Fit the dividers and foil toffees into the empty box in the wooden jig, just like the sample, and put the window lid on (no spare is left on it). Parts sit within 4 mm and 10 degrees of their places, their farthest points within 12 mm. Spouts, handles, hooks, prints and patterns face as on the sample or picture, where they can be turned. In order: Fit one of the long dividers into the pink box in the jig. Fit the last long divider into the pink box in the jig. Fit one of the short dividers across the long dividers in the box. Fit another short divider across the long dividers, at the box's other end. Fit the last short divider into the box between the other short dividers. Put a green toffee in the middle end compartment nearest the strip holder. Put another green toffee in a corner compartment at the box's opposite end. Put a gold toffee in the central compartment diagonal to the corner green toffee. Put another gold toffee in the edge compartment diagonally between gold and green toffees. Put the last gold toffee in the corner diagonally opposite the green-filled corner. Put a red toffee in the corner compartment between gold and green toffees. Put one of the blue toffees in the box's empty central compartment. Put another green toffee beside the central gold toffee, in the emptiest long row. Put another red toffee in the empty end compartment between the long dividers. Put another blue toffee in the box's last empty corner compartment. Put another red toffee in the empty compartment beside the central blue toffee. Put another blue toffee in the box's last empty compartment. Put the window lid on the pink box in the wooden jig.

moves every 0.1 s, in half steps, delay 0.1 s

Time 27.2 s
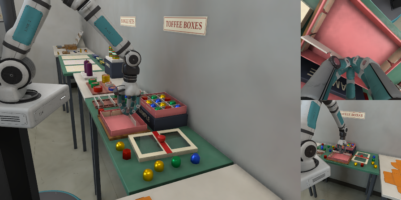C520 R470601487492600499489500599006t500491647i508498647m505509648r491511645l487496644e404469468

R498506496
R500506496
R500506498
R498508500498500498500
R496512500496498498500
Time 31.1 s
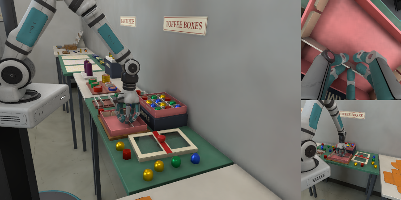C520 R470611487493600495488504599024t500480647i519494647m512516646r488516647l481494646e409472470

R492454529504502494500
R489438551505502492500
R487438575507502487500
R488452591507502485500
R491472601509500483500
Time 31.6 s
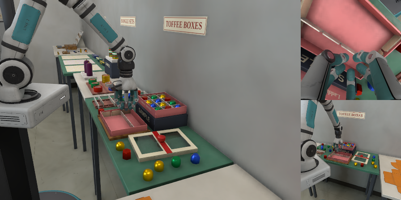C520 R468597500501600499490501600024t500480647i519494647m512516646r488516647l481494646e398467470

R495490603509500481500
R499496602509502483500
R503498602511502483500
R509500602511500483500
R513498601511500481500
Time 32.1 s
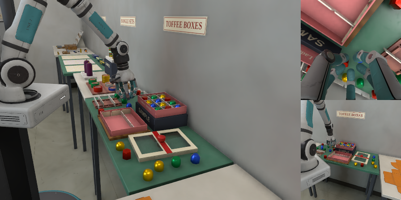C520 R468595529517598506491495599024t500480647i519494647m512516646r488516647l481494646e395467477

R519500599509500481500
R525498597509500483500
R533498596509500483500
R538500594511500481500
R546504589509500481500
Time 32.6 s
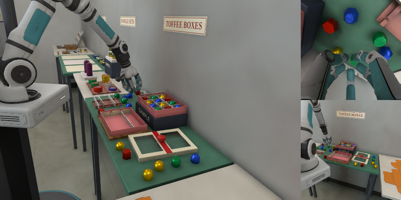C520 R476595557533593514490489599024t500480647i519494647m512516646r488516647l481494646e399473489

R550508585509498481500
R549524575507498483500
R544536559507500485500
R531532536505500490500
R515518515
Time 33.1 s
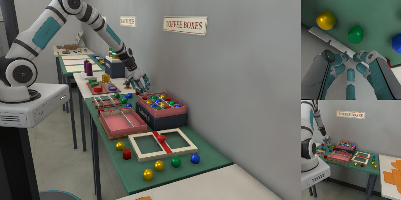C520 R489602578546587520487485598024t500480647i519494647m512516646r488516647l481494646e407484503

R504506502
hold
hold
R504508500
R508518503
